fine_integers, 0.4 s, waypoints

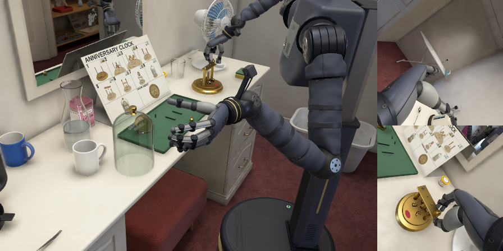R 373 -512 137, 0 0 -100, 99 16 0, 23, tips 15 28 124, 24 66 126, 6 66 126, -9 40 66, -21 39 59. L 447 561 390, 97 20 12, 19 -98 10, 96, tips 15 12 123, 21 -106 124, 4 -106 125, -13 -107 122, -28 -104 102. Camera 373 1229 762, 5 -86 -51, -99 -9 5
37298,-51247,13712,20392,23882,62,2322,1487,2762,12433,2406,6596,12559,580,6572,12555,-946,4044,6592,-2139,3889,5948,44714,56116,38991,-20113,-3163,-22902,9600,1503,1200,12308,2111,-10566,12424,397,-10619,12530,-1256,-10689,12155,-2815,-10437,10222

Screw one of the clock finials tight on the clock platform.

37209,-51187,13666,20377,23916,20,1150,1487,3262,12433,2412,5897,12570,602,5892,12559,-949,4057,6596,-2150,3901,5823,44793,56177,38956,-20135,-3137,-22927,9600,1501,1195,12310,2112,-10563,12425,397,-10616,12531,-1257,-10692,12153,-2816,-10435,10223
